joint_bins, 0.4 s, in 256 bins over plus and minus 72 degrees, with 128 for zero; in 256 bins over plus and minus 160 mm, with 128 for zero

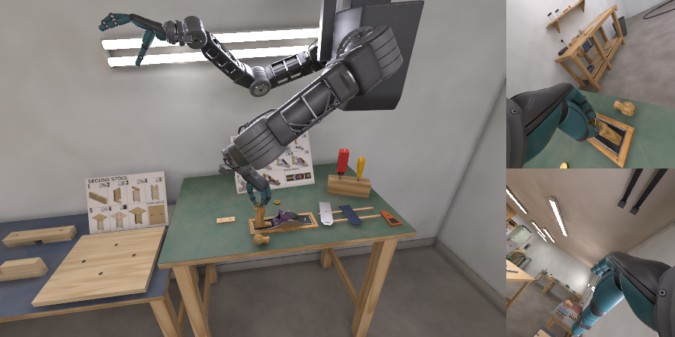R joints 67 -2 -43 78 1 -45 37, 720 127 699, 75 35 -57, 52 24 82, 96, tips 15 -12 123, 21 106 124, 4 106 125, -13 107 122. L joints 58 25 -101 86 87 -95 -140, 336 127 126, -3 0 -100, 90 -43 -2, 14, tips 16 -33 124, 21 -62 125, 4 -61 125, -12 -56 122. Torso joints 647. Base. Camera 254 862 680, 11 -87 -47, -99 -10 -5

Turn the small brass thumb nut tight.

128 128 128 128 128 128 128 255 128 128 128 128 128 128 128 128 128 128 128 128 128 128 128 128 128 128 128 61 129 136 129 128 121 129 128 123 129 128 124 128 128 128 128 128
